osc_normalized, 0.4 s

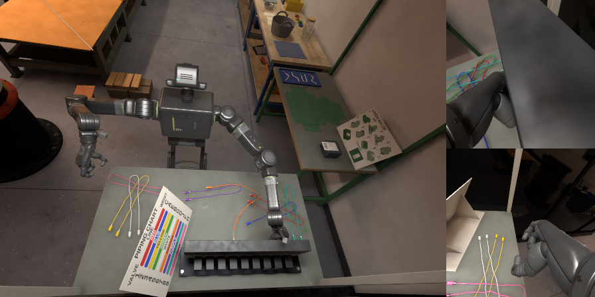R 370 -366 1169, 17 31 -94, 87 -50 -1, 25, tips 16 19 106, 16 74 108, 6 44 74, -10 40 66, -21 39 60. L 622 523 901, 34 -20 -92, 7 -97 24, 15, tips 17 -26 107, 18 -67 107, 7 -44 66, -10 -41 59, -22 -41 53. Base. Camera 819 49 2057, -56 14 -81, 3 99 15

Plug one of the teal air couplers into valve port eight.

[0.000, 0.000, 0.000, 0.000, 0.000, 0.000, 0.48, 0.000, 0.000, 0.000, 0.000, 0.000, 0.000, 0.000, 0.000, 0.000, 0.000, 0.000, 0.000, 0.000, 0.000, 0.000, -0.244, 0.021, 0.229, 0.088, 0.001, -0.206, 0.70, -0.006, -0.005, -0.003, -0.004, 0.021, 0.002, -0.002, 0.006, 0.034, 0.001, 0.005, 0.032, 0.003, 0.008, 0.031, 0.000, 0.000, 0.000]
